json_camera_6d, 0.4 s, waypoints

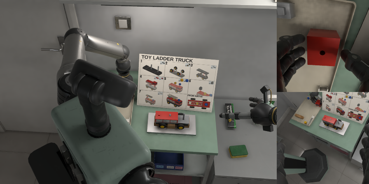R 365 66 1143, -49 -6 87, 86 -23 47, 126, tips 0 -75 145, 23 74 147, 0 74 147, -23 74 147. L -71 1 1809, 3 64 77, 100 0 -4, 60, tips 0 39 145, 23 -37 147, 0 -38 147, -23 -38 147. Base. Camera 1443, -3 -64 -77
{"right": {"position": [0.365, 0.066, 1.143], "rotation": [-0.168, -0.972, -0.163, 0.856, -0.226, 0.465], "gripper": 0.126, "thumb": [0.000, -0.075, 0.145], "index": [0.023, 0.074, 0.147], "middle": [0.000, 0.074, 0.147], "ring": [-0.023, 0.074, 0.147]}, "left": {"position": [-0.071, 0.001, 1.809], "rotation": [0.030, -0.766, 0.642, 0.999, 0.001, -0.045], "gripper": 0.060, "thumb": [0.000, 0.039, 0.145], "index": [0.023, -0.037, 0.147], "middle": [0.000, -0.038, 0.147], "ring": [-0.023, -0.038, 0.147]}, "base": [0.000, 0.000, 0.000]}

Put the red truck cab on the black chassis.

{"right": {"position": [0.365, 0.066, 1.143], "rotation": [-0.168, -0.972, -0.165, 0.856, -0.227, 0.465], "gripper": 0.126, "thumb": [0.000, -0.075, 0.145], "index": [0.023, 0.074, 0.147], "middle": [0.000, 0.074, 0.147], "ring": [-0.023, 0.074, 0.147]}, "left": {"position": [-0.070, 0.013, 1.820], "rotation": [0.029, -0.767, 0.641, 0.999, 0.000, -0.046], "gripper": 0.059, "thumb": [0.000, 0.040, 0.145], "index": [0.023, -0.037, 0.147], "middle": [0.000, -0.037, 0.146], "ring": [-0.023, -0.037, 0.147]}, "base": [0.000, 0.000, 0.000]}
